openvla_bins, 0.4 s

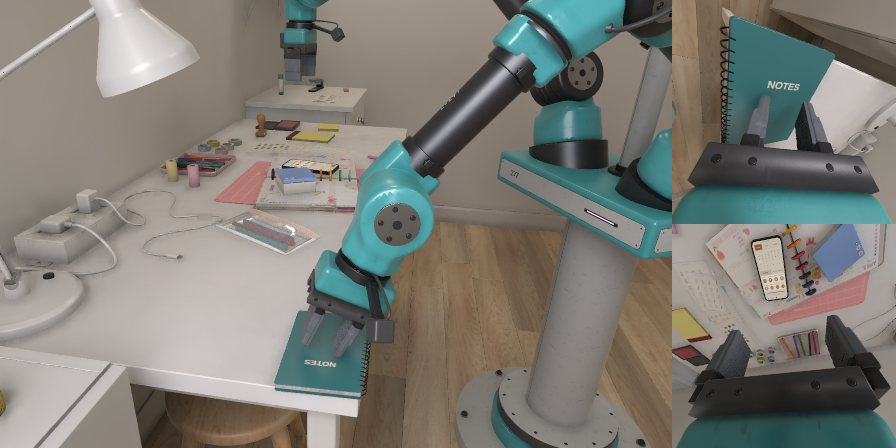R -87 -374 1214, -2 91 41, -27 38 -88, 94. L -15 143 627, -43 83 35, -90 -38 -21, 34. Camera 420, 2 -91 -41

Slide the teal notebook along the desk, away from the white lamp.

128 128 128 128 128 128 255 142 129 126 127 130 123 95
